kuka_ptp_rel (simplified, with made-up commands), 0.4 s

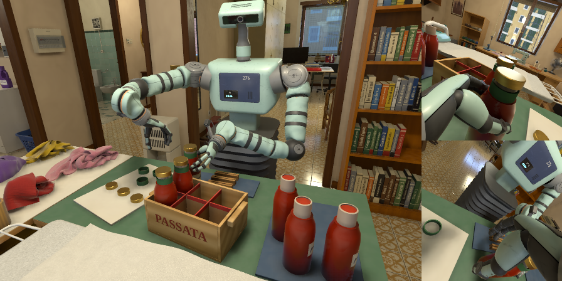R joints 77 47 -61 69 -112 134 21, 485 -188 191, 0 2 -100, -87 48 1, 55, tips 12 6 104, 18 73 105, 3 73 106. L joints 30 12 -51 110 -4 -83 152, 483 -56 138, 55 -71 -43, -79 -61 0, 58, tips 12 -6 105, 17 -76 107, 2 -78 106. Torso joints 281. Base. Camera 1214 334 534, -86 -37 -36, -38 92 -3

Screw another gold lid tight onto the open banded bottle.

R: PTP_REL {A1 8.91, A2 2.03, A3 -23.72, A4 -1.51, A5 -5.55, A6 4.83, A7 -42.95}
R: GRIP(54.2)
L: PTP_REL {A1 1.17, A2 7.97, A3 3.42, A4 9.06, A5 10.91, A6 0.99, A7 -5.51}
L: GRIP(42.9)
